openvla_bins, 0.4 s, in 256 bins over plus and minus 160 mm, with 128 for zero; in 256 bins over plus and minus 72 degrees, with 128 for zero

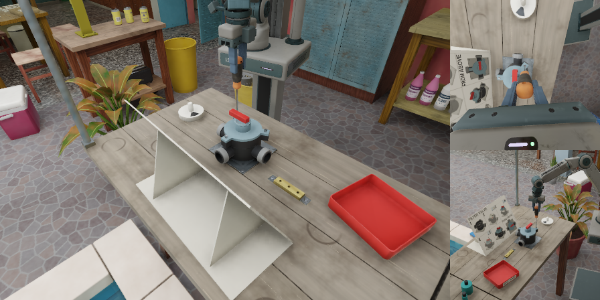R 37 -242 778, 3 76 65, 62 -52 59, 30. Camera 581, -3 -76 -65

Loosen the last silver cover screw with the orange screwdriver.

128 128 128 125 58 69 47
